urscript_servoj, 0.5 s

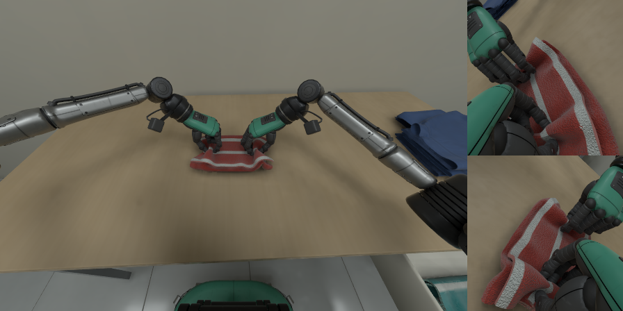R joints 69 37 -51 92 90 -79 -46, 534 -78 824, 0 1 -100, 2 100 1, 12, tips 15 40 120, 21 66 124, 4 69 124, -12 68 122, -28 70 109. L joints 99 43 -92 89 117 -60 -55, 542 77 823, 0 -2 -100, 2 100 -2, 3, tips 16 -34 122, 17 -61 123, 7 -44 68, -10 -40 61, -21 -40 55. Torso joints 160. Base. Head 0 35. Camera 188 0 1197, 66 0 -75, 0 -100 0
servoj([1.1990, 0.6412, -0.8833, 1.6003, 1.5638, -1.3868, -0.8078]) # right
rq_move(222) # right
set_thumb([0.015, 0.040, 0.120]) # right
set_index([0.021, 0.066, 0.124]) # right
set_middle([0.004, 0.069, 0.124]) # right
set_ring([-0.012, 0.068, 0.122]) # right
set_little([-0.028, 0.070, 0.109]) # right
servoj([1.7192, 0.7485, -1.5974, 1.5466, 2.0333, -1.0414, -0.9556]) # left
rq_move(246) # left
set_thumb([0.016, -0.034, 0.122]) # left
set_index([0.017, -0.061, 0.123]) # left
set_middle([0.007, -0.044, 0.068]) # left
set_ring([-0.010, -0.040, 0.061]) # left
set_little([-0.021, -0.040, 0.055]) # left
set_torso([0.160])
set_base([0.000, 0.000, 0.0000])
set_head([0.0001, 0.6120])

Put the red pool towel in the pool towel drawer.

servoj([1.1998, 0.6358, -0.8863, 1.5978, 1.5598, -1.3850, -0.8049]) # right
rq_move(220) # right
set_thumb([0.015, 0.035, 0.123]) # right
set_index([0.021, 0.063, 0.125]) # right
set_middle([0.004, 0.065, 0.124]) # right
set_ring([-0.012, 0.061, 0.122]) # right
set_little([-0.028, 0.064, 0.109]) # right
servoj([1.7173, 0.7410, -1.5976, 1.5444, 2.0303, -1.0374, -0.9513]) # left
rq_move(241) # left
set_thumb([0.016, -0.032, 0.124]) # left
set_index([0.015, -0.062, 0.125]) # left
set_middle([0.007, -0.044, 0.066]) # left
set_ring([-0.010, -0.042, 0.059]) # left
set_little([-0.022, -0.040, 0.053]) # left
set_base([0.000, 0.000, -0.0001])
